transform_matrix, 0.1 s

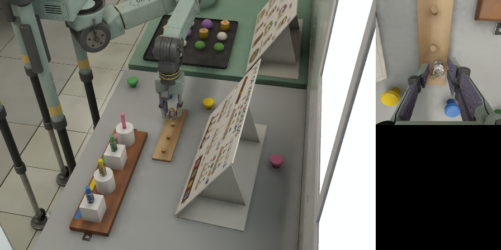R 535 -145 45, 0 0 -100, -100 -4 0, 34. Base. Camera 857 -1255 1081, -17 70 -69, 98 21 -2
matrix: 0.041 -0.999 0.001 0.535 -0.999 -0.041 0.000 -0.145 0.000 -0.001 -1.000 0.045; gripper: 0.034
base: 0.000 0.000 0.000

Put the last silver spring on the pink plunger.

matrix: 0.040 -0.999 0.002 0.535 -0.999 -0.040 0.001 -0.145 -0.001 -0.002 -1.000 0.046; gripper: 0.015
